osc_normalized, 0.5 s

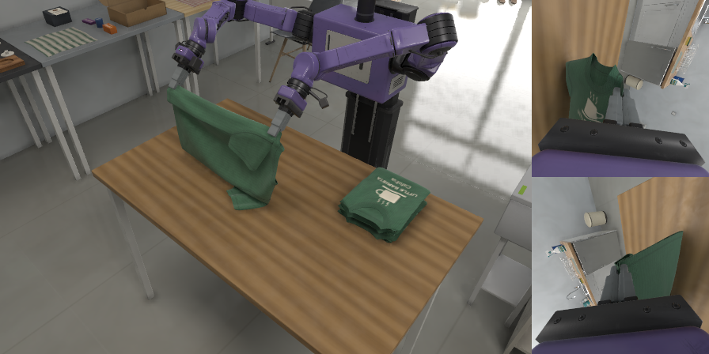R 659 -315 281, 75 4 -67, -66 -3 -75, 4. L 635 114 281, 75 4 -67, 66 4 75, 4. Base. Camera 1339 774 941, -54 -54 -65, -69 72 -2

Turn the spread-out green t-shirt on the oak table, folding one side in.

[-0.198, -0.010, -0.201, 0.001, 0.064, -0.007, 0.96, -0.196, -0.010, -0.207, -0.001, 0.068, -0.001, 0.95, 0.000, 0.000, 0.000]
